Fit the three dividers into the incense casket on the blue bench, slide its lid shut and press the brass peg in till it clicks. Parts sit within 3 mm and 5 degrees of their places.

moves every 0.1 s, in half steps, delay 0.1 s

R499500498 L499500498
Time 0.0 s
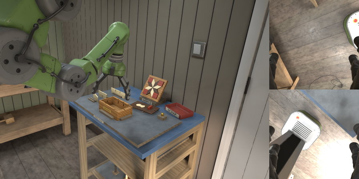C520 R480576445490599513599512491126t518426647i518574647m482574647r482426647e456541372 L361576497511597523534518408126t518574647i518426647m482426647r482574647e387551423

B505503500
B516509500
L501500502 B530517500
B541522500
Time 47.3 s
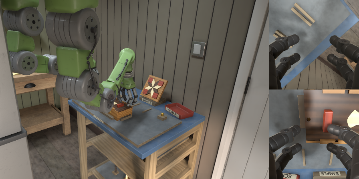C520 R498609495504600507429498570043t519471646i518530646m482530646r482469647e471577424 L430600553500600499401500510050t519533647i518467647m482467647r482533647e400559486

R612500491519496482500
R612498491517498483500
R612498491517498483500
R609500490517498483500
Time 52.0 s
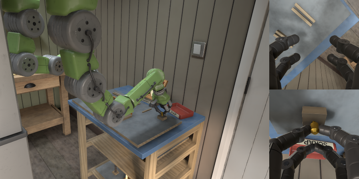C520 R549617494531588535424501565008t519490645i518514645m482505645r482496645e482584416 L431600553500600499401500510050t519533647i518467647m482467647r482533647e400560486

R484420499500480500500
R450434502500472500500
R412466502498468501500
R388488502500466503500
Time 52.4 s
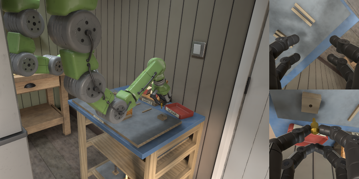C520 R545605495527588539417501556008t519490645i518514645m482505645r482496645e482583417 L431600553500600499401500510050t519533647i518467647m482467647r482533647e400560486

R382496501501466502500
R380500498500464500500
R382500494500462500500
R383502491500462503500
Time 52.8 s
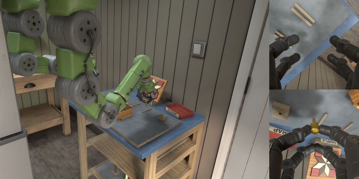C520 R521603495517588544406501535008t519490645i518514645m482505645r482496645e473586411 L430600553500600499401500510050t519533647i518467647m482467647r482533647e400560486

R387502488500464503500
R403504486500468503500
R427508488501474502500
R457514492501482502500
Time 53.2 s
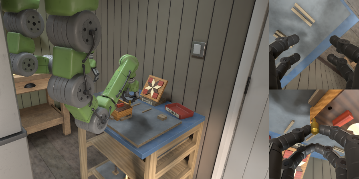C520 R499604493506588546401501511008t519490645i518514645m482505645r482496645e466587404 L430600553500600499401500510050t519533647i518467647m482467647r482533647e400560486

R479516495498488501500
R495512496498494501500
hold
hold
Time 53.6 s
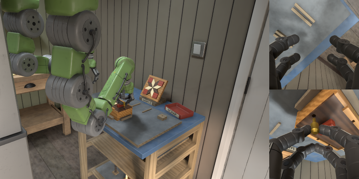C520 R493606493501589546400500501008t519490645i518514645m482505645r482496645e465588402 L430600553500600499401500510050t519533647i518467647m482467647r482533647e400560486

hold
R499500498501500502500
R500500500500500503500
R502500499500500503500
R502502499500500503500
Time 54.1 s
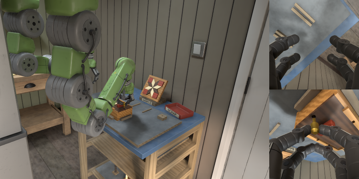C520 R493607493500589547400499501008t519490645i518514645m482505645r482496645e465588402 L430600553500600499401500510050t519533647i518467647m482467647r482533647e400560486

R502506499500500503500
R499506498
R499508498
R499508498
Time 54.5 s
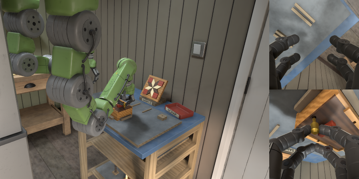C520 R493608493498589546400497501008t519490645i518514645m482505645r482496645e465588402 L430600553500600499401500510050t519533647i518467647m482467647r482533647e400560486

R499508498
R499508498
R500510497
R500512497
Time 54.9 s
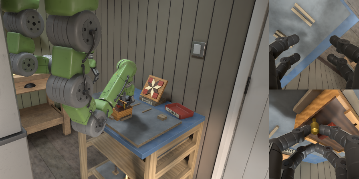C520 R493609493498589546400497501008t519490645i518514645m482505645r482496645e465589402 L430600553500600499401500510050t519533647i518467647m482467647r482533647e400560486

R500514497
hold
hold
R499504498
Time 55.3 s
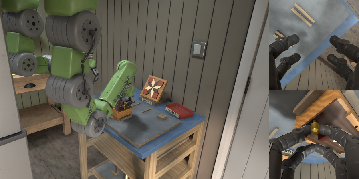C520 R493611493498589546400497501007t519490645i518514645m482505645r482496645e465589401 L430600552500600499401500510050t519533647i518467647m482467647r482533647e400560486

hold
hold
R500506497
R499510496
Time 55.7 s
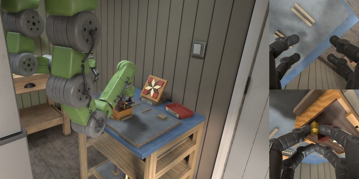C520 R493611493498589546400497501008t519490645i518514645m482505645r482496645e465589401 L430600553500600499401500510050t519533647i518467647m482467647r482533647e400560486

R499514496
R499518496
R498522497
R498524497
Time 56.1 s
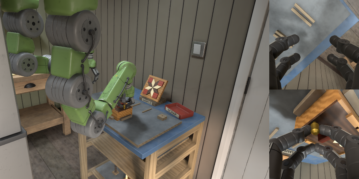C520 R493611493498588547400498501007t518490645i518514644m482505645r482496645e465589401 L430600552500600499401500510050t519533647i518467647m482467647r482533647e400560486

R498526497
R499526496
hold
hold
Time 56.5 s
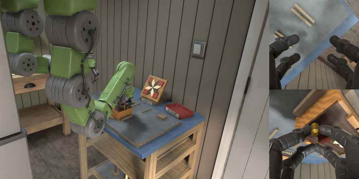C520 R493612493499588547400498501007t518491644i518514644m482505645r482496645e464589401 L430600552500600499401500510050t519533647i518467647m482467647r482533647e400560486

R500528497
R500532497
R499534496
R499532496
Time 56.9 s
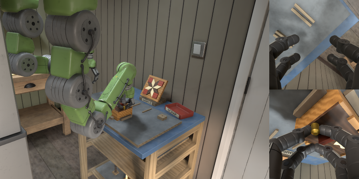C520 R493612493498588547400498501007t518491644i518514644m482505645r482496645e464589401 L430600552500600499401500510050t519533647i518467647m482467647r482533647e400560486

hold
hold
hold
R499520498t500516492i500475489m500475485r500525485
R499510498t500499500i500499500m500499500r500501500
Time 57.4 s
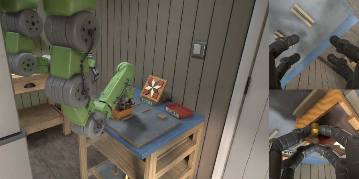C520 R493612493499588547400498501007t518491644i518514644m482505645r482496645e464589401 L430600552500600499401500510050t519533647i518467647m482467647r482533647e400560486

R499504498i500501500m500501500r500499500
R499500498t500499500m500501500r500499500
R499498498t500499500i500501500m500502500r500500499
Rt500498500i500502500m500503500r500499499
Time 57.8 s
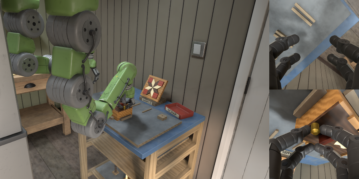C520 R494612493498589546400497501012t518488645i518516644m482506645r482493646e465589401 L431600553500600499401500510050t519533647i518467647m482467647r482533647e400560486

Rt500490501i500510502m500514501r500488500
R499496498t500483501i500518502m500521501r500480500
R499482498t500480501i500521502m500530501r500476501
R499466498t500484501i500516501m500532500r500480501
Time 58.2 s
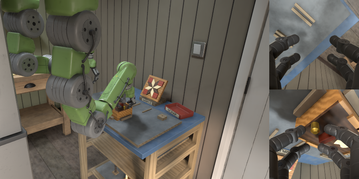C520 R493612493498589546400497501036t518476646i518528646m482519646r482480646e465589401 L430600553500600499401500510050t519533647i518467647m482467647r482533647e400560486

R499442498t500492500m500516499
R497430492i500510500m500503500r500494500
R487444462i500502500m500496501
R477468430i500498500
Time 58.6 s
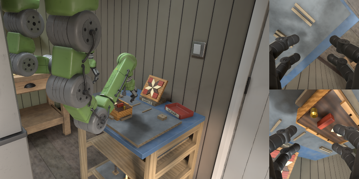C520 R493600492498589546400497501060t518464646i518541646m482539646r482465647e466587404 L430600553500600499401500510050t519533647i518467647m482467647r482533647e400560486

R475488424i500495500
R479496436
R486502456
R493502473
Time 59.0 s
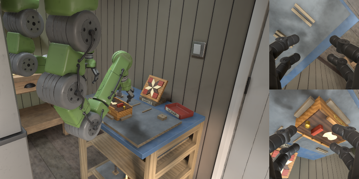C520 R488597478498588547400497501056t518464646i518537646m482536647r482465647e462587395 L430600552500600499401500510050t519533647i518467647m482467647r482533647e400560486

R496502488
hold
hold
hold
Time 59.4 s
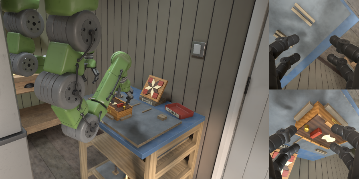C520 R488598476498589546400497501056t518464646i518536646m482536647r482465647e460587392 L431600553500600499401500510050t519533647i518467647m482467647r482533647e400560486

hold
hold
hold
hold
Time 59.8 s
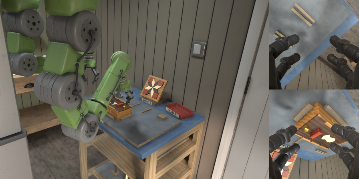C520 R488598476498589546400497501056t518464646i518536646m482536647r482465647e460587392 L430600552500600499401500510050t519533647i518467647m482467647r482533647e400560486

hold
hold
hold
hold
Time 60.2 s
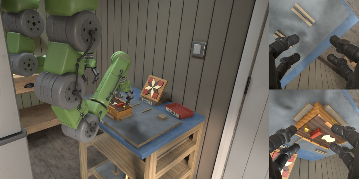C520 R488598476498589546400497501056t518464646i518536646m482536647r482465647e460587392 L430600553500600499401500510050t519533647i518467647m482467647r482533647e400560486

done
